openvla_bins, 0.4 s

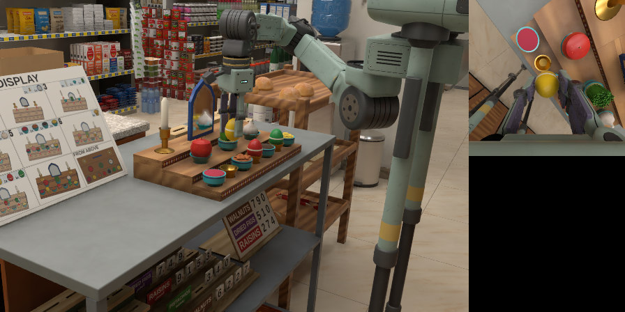R -2 -71 1263, -4 95 31, -47 -30 83, 40. Base. Camera 475, 5 -95 -31

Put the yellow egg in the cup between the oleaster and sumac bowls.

122 163 128 128 123 126 73 128 128 128
